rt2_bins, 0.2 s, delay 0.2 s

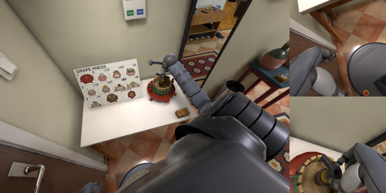R 492 -551 181, 1 0 -100, 72 -69 0, 15, tips 16 24 124, 17 62 126, 7 45 63, -10 43 56, -22 41 51. L 180 129 60, -48 -8 -87, -87 13 47, 96, tips 15 12 123, 21 -106 124, 4 -106 125, -13 -107 122, -28 -104 102. Base. Head -39 53. Camera 90 -76 743, 48 -36 -80, -63 -78 -2

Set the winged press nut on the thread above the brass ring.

0 127 128 123 127 127 129 254 128 128 128 128 128 128 128 128 128 128 128 128 128 128 128 128 128 128 128 128 128 0 128 128 128 128 128 128 128 128 128 128 128 128 128 128 128 128 128 128 128 128
